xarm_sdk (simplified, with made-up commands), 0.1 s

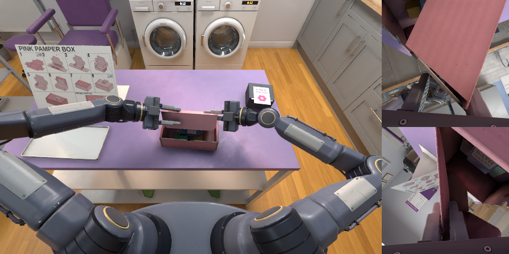R 485 -65 147, 32 90 -31, -72 2 -69, 9. L 459 52 169, 16 -91 -38, 90 -3 43, 42. Base. Head 0 55. Camera 44 0 693, 57 0 -82, 0 -100 0
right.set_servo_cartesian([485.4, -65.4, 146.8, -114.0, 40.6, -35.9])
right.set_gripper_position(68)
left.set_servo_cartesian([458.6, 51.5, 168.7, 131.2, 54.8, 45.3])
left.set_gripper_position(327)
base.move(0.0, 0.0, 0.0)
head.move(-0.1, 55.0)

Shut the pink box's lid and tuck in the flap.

right.set_servo_cartesian([476.4, -64.4, 137.7, -109.6, 35.5, -32.7])
right.set_gripper_position(33)
left.set_servo_cartesian([452.9, 52.6, 153.0, 126.0, 51.7, 41.7])
left.set_gripper_position(350)
head.move(0.1, 54.9)
